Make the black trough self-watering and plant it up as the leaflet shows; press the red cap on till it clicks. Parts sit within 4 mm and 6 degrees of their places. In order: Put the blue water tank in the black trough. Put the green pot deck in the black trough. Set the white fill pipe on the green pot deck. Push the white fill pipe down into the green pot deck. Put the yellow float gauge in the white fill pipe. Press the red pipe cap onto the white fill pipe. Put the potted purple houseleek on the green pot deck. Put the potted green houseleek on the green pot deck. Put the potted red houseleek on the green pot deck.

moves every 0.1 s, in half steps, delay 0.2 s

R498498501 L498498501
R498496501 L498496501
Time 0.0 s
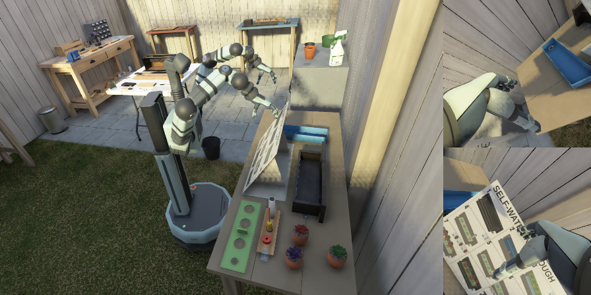C537 R532640490501600500600499492081t513490603i518589604m503590605r489590602e449611470 L548642589501600500400501508081t513510603i518411604m503411605r489410602e468612622

R498490501e503492501 L498492501e502492499
R498482501e502482499 L496482502e503482501
R496472502e502472499 L496472502e503474501
R496464500e502466499 L497464499e504466498
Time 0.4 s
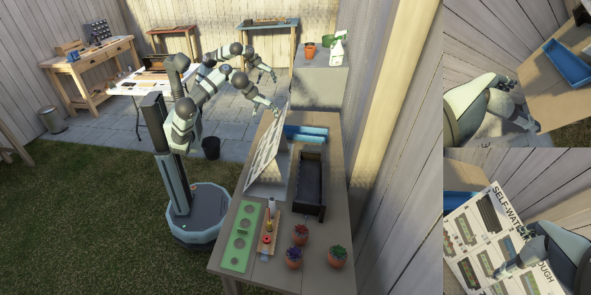C537 R532637490501600500600499492081t513490603i518589604m503590605r489590602e449609470 L548640589501600501400501508081t513510603i518411604m503411605r489410602e468609621

R497456499e503460501 L497456499e503460497
R498450501e503458507 L498450501e501458493
R498448501e504456509 L498448501e501458491
R498452501e502458506 L498452501e501458493
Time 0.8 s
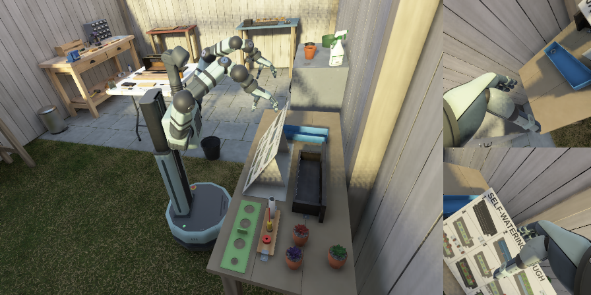C537 R532628490501600500600499492081t513490603i518589604m503590605r489590602e449601471 L548631589501600501400501508081t513510603i518411604m503411605r489410602e468601621

R496456502e503460501 L498456501e503460497
R496458502e503460501 L497458499e504460498
R498458501e503460501 L496458500e502460499
R498460501e504460498 L496460502e503460501
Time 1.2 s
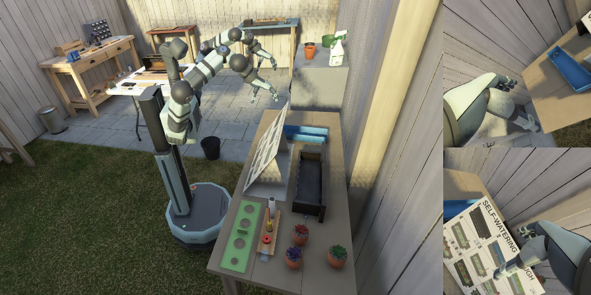C537 R532619491501600500600499492081t513490603i518589604m503590605r489590602e449593471 L548622589501600500400501508081t513510603i518411604m503411605r489410602e467594620

R498460501e504460498 L498460501e503460501
R497456499e503458501 L498458501e504460498
R497458499e503460501 L498458501e504460498
R496458502e503460501 L498458501e503460497
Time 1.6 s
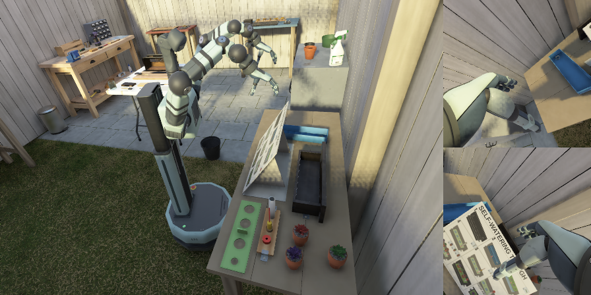C537 R532609490501600500600499492081t513490603i518589604m503590605r489590602e449582471 L548611589501600501400501508081t513510603i518411604m503411605r489410602e467582620

R496460502e503460501 L496460502e502460499
R498458501e503460501 L496458500e502460499
R498456501e503460503 L498456501e503460497
R498458501e504460500 L498458501e504460498
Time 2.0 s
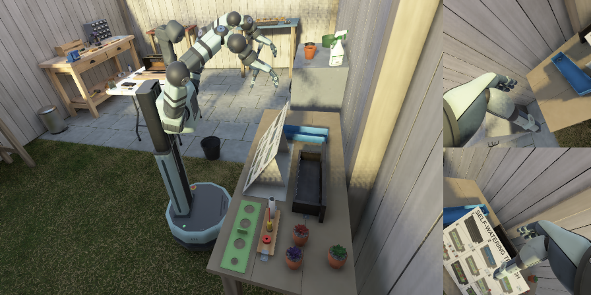C537 R532600490501600500600499492081t513490603i518589604m503590605r489590602e449573471 L548602589501600501400501508081t513510603i518411604m503411605r489410602e467573620

R496460500e504460498 L498460501e504460500
R496456500e503460501 L496456502e503460497
R498456501e503460503 L496456500e503460497
R498460501e503460501 L496460500e504460498
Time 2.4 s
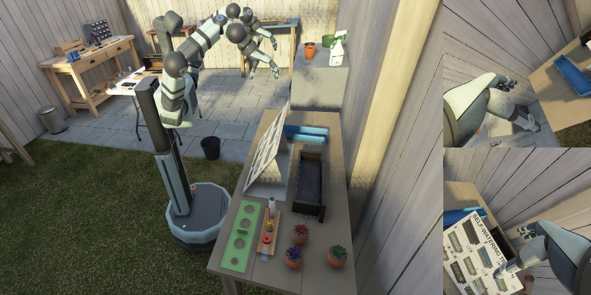C537 R532592490501600500600499492081t513490603i518589604m503590605r489590602e449566471 L548594589501600500400501508081t513510603i518411604m503411605r489410602e468566620

R496458502e503458501 L498458501e504460498
R496456502e503458501 L498458501e503460497
R498458501e503460501 L498458501e504460498
R498460501e504460500 L496460502e502460499
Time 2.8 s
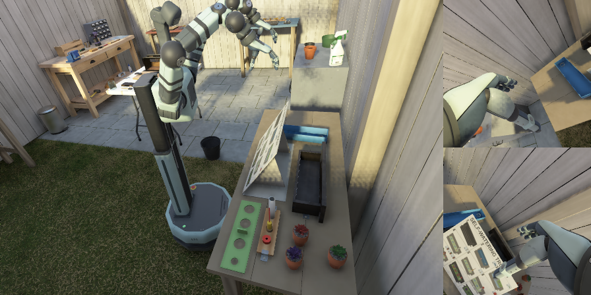C537 R532583490501600500600499492081t513490603i518589604m503590605r489590602e449557471 L548585589501600500400501508081t513510603i518411604m503411605r489410602e467557620

R498464501e503462497 L496464502e503460503
R496470502e503464492 L496470500e505464507
R496480500e504476494 L497480499e506476504
R497488499e504488498 L498488501e504490500
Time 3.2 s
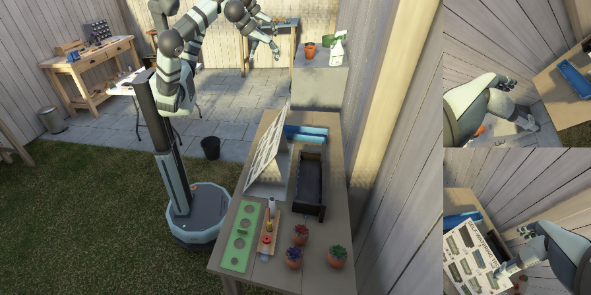C537 R532574491501600500600499492081t513490603i518589604m503590605r489590602e449546470 L548576589501600501400501508081t513510603i518411604m503411605r489410602e468546621

Le503498497
hold
hold
hold
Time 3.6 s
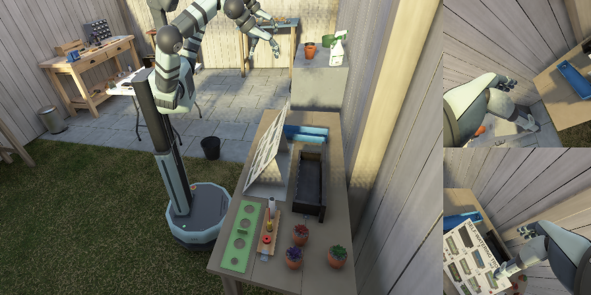C537 R532573490501600500600499492081t513490603i518589604m503590605r489590602e449544470 L548575589501600500400501508081t513510603i518411604m503411605r489410602e468545622

hold
R496498502 B505498496
B515495489
B525492482
B534489476
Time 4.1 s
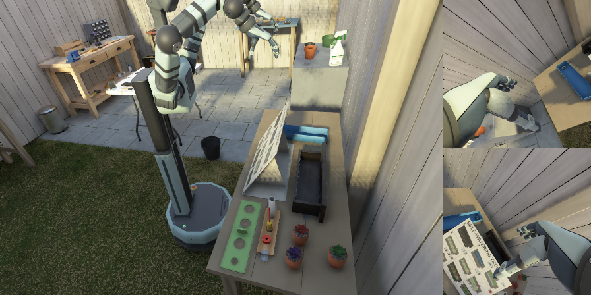C537 R531572489501600500600499491081t513490603i518589604m503590605r489590602e449544469 L549574588501600500400501509081t513510603i518411604m503411605r489410602e469544621

B541486470
B545484467
B547484466
B546484467
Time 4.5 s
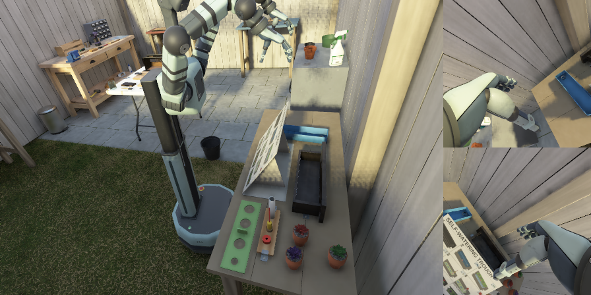C537 R543573473501600500599499483081t513490603i518589604m503590605r489590602e457544461 L568575570501600500401500517081t513510603i518411604m503411605r489410602e487545611

B542485469
B537487472
B529490478
B521493485
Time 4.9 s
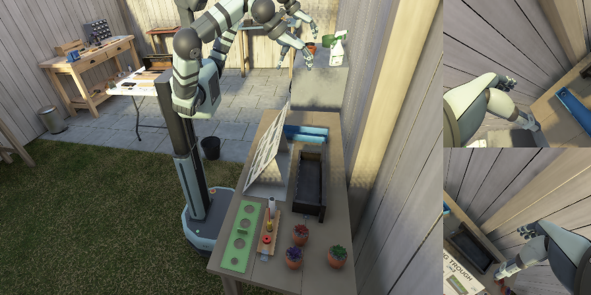C537 R553573451501600500596499473081t513490603i518589604m503590605r489590602e466544448 L587575545501600501404500527081t513510603i518411604m503411605r489410602e511544594

B511497492
hold
hold
hold
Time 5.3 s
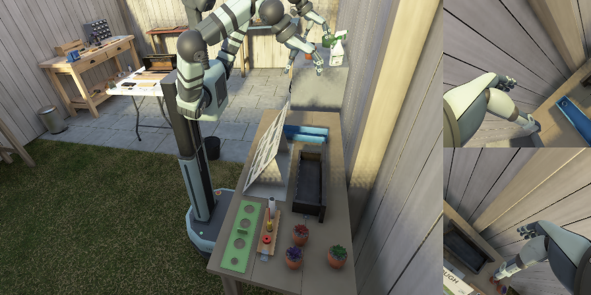C537 R556573442501600500595500470081t513490603i518589604m503590605r489590602e470544441 L594575534501600501405500530081t513510603i518411604m503411605r489410602e523544585

hold
hold
hold
hold
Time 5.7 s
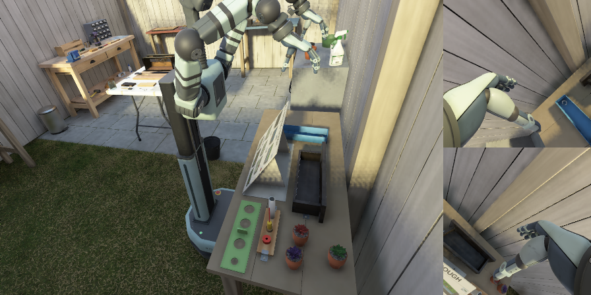C537 R555572444501600500595499470081t513490603i518589604m503590605r489590602e470544442 L593575536501600500405501530081t513510603i518411604m503411605r489410602e523544585

hold
hold
hold
R498500501 L498500501 E504510
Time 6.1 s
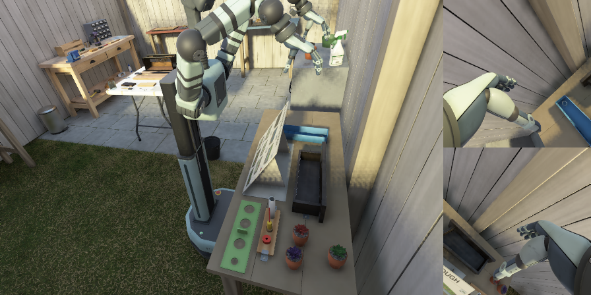C537 R556573443501600500595499470081t513490603i518589604m503590605r489590602e470544441 L594575535501600500405501530081t513510603i518411604m503411605r489410602e523544585

E512533
E521558
E525571
E522561
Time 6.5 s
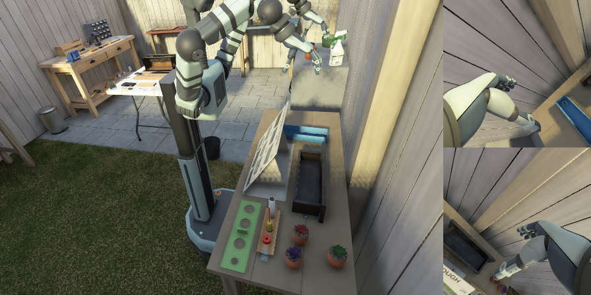C537 R556573443501600500595499470081t513490603i518589604m503590605r489590602e470544441 L594575535501600500405501530081t513510603i518411604m503411605r489410602e523545585

hold
hold
hold
hold
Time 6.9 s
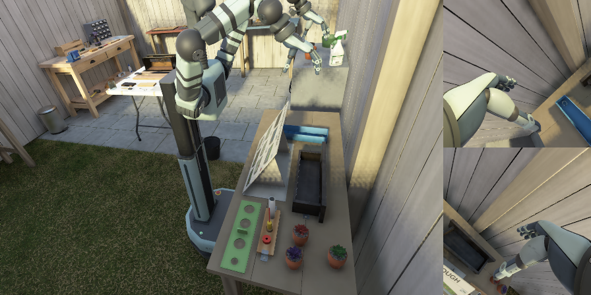C537 R555573443501600500595499470081t513490603i518589604m503590605r489590602e470544441 L594575535501600500405501530081t513510603i518411604m503411605r489410602e523544585

hold
hold
hold
L495512503500506500500t500497501i500503501m500503500r500503500
